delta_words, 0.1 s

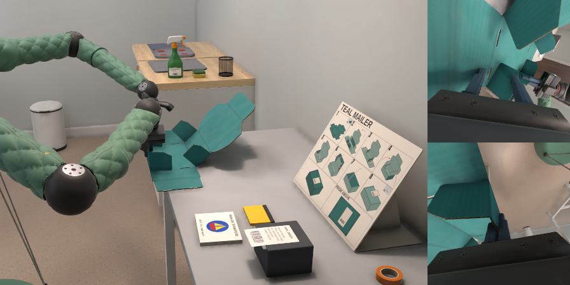R -232 651 1605, -10 87 49, -98 1 -22, 3. L -226 658 1810, 22 63 -74, 18 -77 -61, 55. Base. Camera 700, 0 36 93, 100 0 0

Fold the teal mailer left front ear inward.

R near 1 tipaway 0 close 3 L left 9 up 21 away 33 tipaway 1 B500500500
